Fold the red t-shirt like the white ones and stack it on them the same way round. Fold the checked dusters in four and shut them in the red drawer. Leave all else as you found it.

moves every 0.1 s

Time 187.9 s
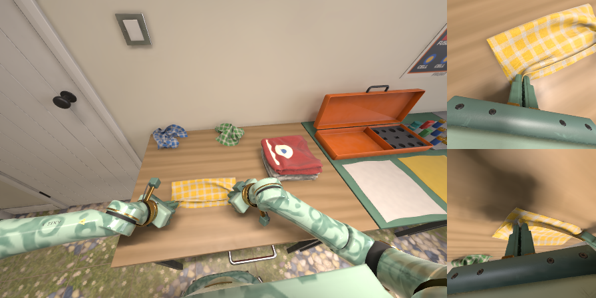C549 R509639311458582539432500426003e593608254 L458640301530583547584500446002e377570251 E492548

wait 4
R500500500500500500500
hold
hold
hold
R500500500
hold
hold
hold
R500500500500500500510 L500500500500500500506
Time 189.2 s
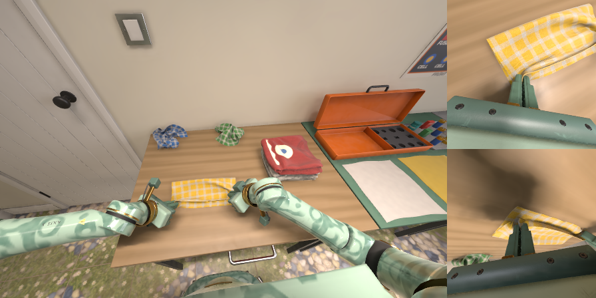C549 R509638311458582539432500426002e593608254 L457640301530583547584500446002e377570250 E492548

R500500500500500500505
L500500500500500500505
hold
R500499499500500500506
hold
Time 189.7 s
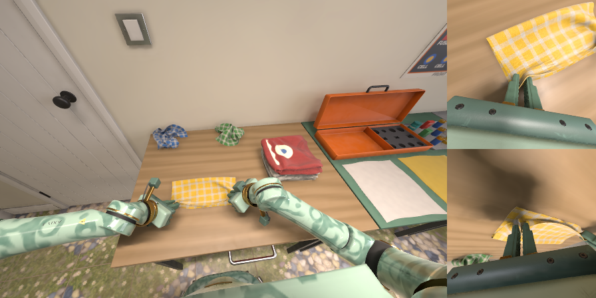C549 R509638311458582539432500426011e593608254 L457640301530583547584500446011e377570250 E492548

hold
R500500500
hold
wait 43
R500500500500500500505 L500499499500500500505
hold
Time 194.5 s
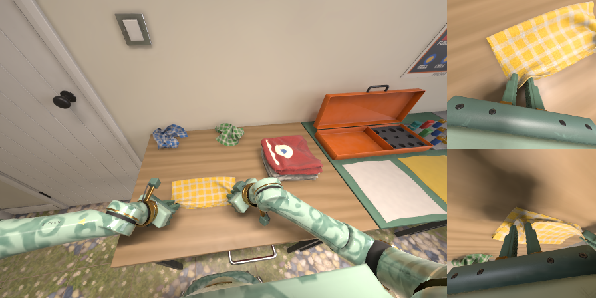C549 R509638311458582539432500426016e593608254 L457640301530583547584500446016e377570250 E492548

hold
L500500500
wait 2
R502502495499500500505 L499498497500500500504
R505504491498500499510 L498495494500500500510
R507500489497500498500 L496491490499500501500
R508495489497499497500 L495487489498500501500
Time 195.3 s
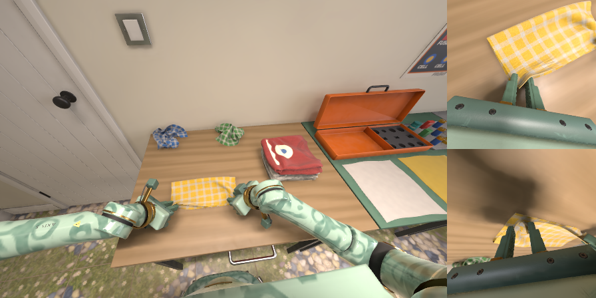C549 R511639308459584537432499426026e595607253 L456638299529583547584500446016e376568249 E492548

R508490491497499496500 L495485490497500502500
R507487493496500495500 L495484492495500503500
R505485495496500495500 L496483493495500503500
R504483496496500496500e494500511 L497483495495500503500
R504482497497500496500e493499512 L498483496495500503500
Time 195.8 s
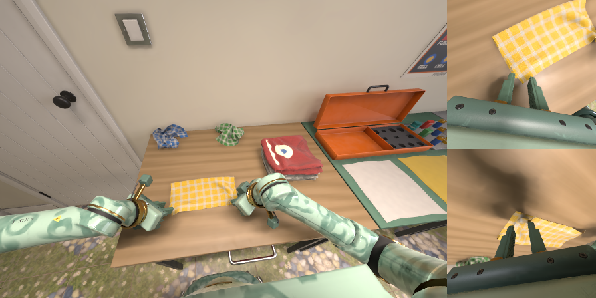C549 R514632305465588531433499426026e594606257 L454630294526588540584500446026e374562249 E492548

R503482499497500496500e493498514 L498484497496500503500
R502485500497500497500e494497513 L499488498497500502500
R501489499498500498500e495498510 L499492499498500502500
R501494499 L500495499
L500498499499500500500
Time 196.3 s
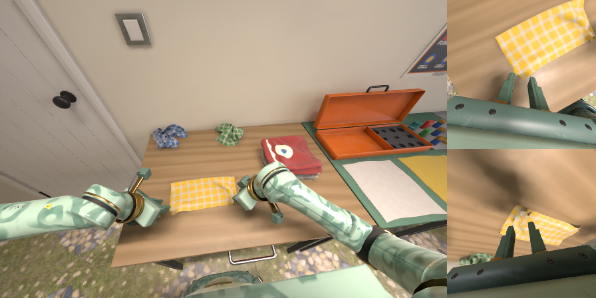C549 R515626304469591528433500426026e592605262 L453624294522591536584501446026e374559251 E492548

R500499500
hold
L500499500500499500500
R500498502499501499500 L500498500499496500500
R499496504499502499500 L500497501497492499500
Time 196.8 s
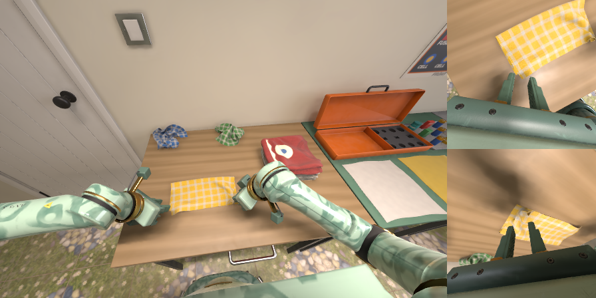C549 R515625304470591527432500426026e591605263 L453624294522591535586499448026e374559252 E492548

R498494506499503499500 L499496502495488498500
R498493508498504498500 L499494502493484497500
R498492509498505498500 L499494502492483497500
R498492509499505498500 L499495501492482498500
R498493509499505498500 L499495501492482498500
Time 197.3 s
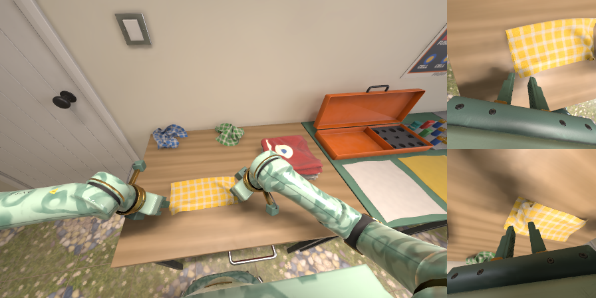C549 R514622308474593527427500432026e587604269 L453621295517594529596491474026e376557256 E492548

R498494509498505498503 L500495500492482497503
R497496509498505498500 L500497500492482497500
R497497509498504498500e489497510 L501498500493482498500
R497498509497504498500e489497510 L502498500494482498500
R496498510497505498500 L503498499495482498500
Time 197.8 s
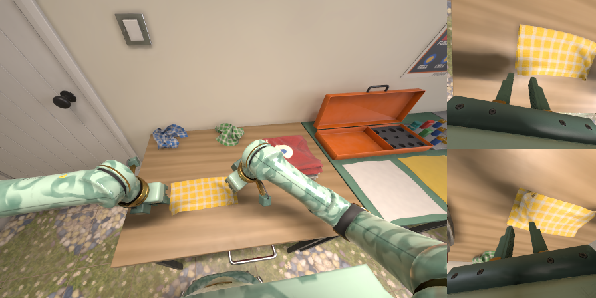C549 R513620314480595525421500438029e582602275 L453620295512597521599485509029e378556260 E492548

R495498510497505498500 L504498500496481498500
R495497509498504498500 L505498500495481498500
R495498509498504498500 L506498501495481497500
R494499509497504498500 L507499501495482497500
R493499508497504498500 L507499501495482498500
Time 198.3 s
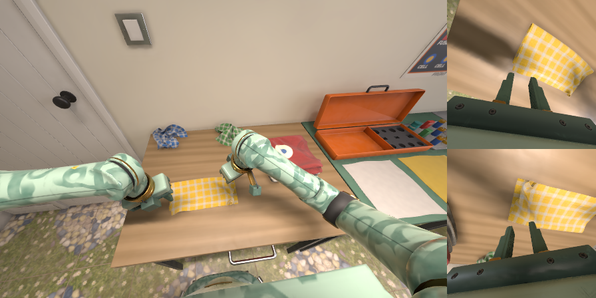C549 R510619319485597521417500445029e577598282 L456619295510598517589484542029e381555265 E492548

R493498508497504498500 L507499501495481498500
R493498508497504498500 L508499500496481498500
R493499508497505498500 L508499500496481498500
R493500507497505498500 L507500501497481498500
R493500506497505498500 L507500502498481498500
